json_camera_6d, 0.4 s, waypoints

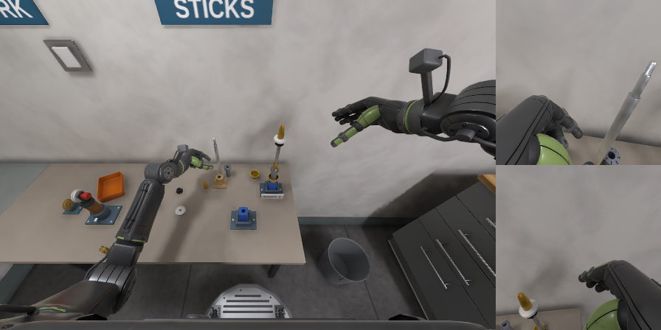R 221 -93 441, -63 31 71, 34 -71 62, 96, tips 15 -12 123, 21 106 124, 4 106 125, -13 107 122, -28 104 102. L -161 -9 734, 69 26 67, 34 71 -62, 19, tips 15 -23 125, 15 -71 126, 7 -43 74, -10 -40 66, -22 -39 59. Base. Head 0 49. Camera 674, 0 -66 -75
{"right": {"position": [0.221, -0.093, 0.441], "rotation": [-0.696, -0.633, -0.339, 0.342, -0.708, 0.618], "gripper": 0.096, "thumb": [0.015, -0.012, 0.123], "index": [0.021, 0.106, 0.124], "middle": [0.004, 0.106, 0.125], "ring": [-0.013, 0.107, 0.122], "little": [-0.028, 0.104, 0.102]}, "left": {"position": [-0.161, -0.009, 0.734], "rotation": [0.638, -0.658, -0.400, 0.340, 0.706, -0.621], "gripper": 0.019, "thumb": [0.015, -0.023, 0.125], "index": [0.015, -0.071, 0.126], "middle": [0.007, -0.043, 0.074], "ring": [-0.010, -0.040, 0.066], "little": [-0.022, -0.039, 0.059]}, "base": [0.000, 0.000, 0.000], "head": [0.000, 0.851]}

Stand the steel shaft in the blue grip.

{"right": {"position": [0.221, -0.094, 0.440], "rotation": [-0.696, -0.633, -0.339, 0.342, -0.708, 0.618], "gripper": 0.096, "thumb": [0.015, -0.012, 0.123], "index": [0.021, 0.106, 0.124], "middle": [0.004, 0.106, 0.125], "ring": [-0.013, 0.107, 0.122], "little": [-0.028, 0.104, 0.102]}, "left": {"position": [-0.155, -0.008, 0.739], "rotation": [0.638, -0.658, -0.400, 0.340, 0.706, -0.621], "gripper": 0.013, "thumb": [0.015, -0.030, 0.125], "index": [0.015, -0.065, 0.126], "middle": [0.007, -0.043, 0.074], "ring": [-0.010, -0.040, 0.067], "little": [-0.021, -0.039, 0.060]}, "base": [0.000, 0.000, 0.000], "head": [0.002, 0.850]}
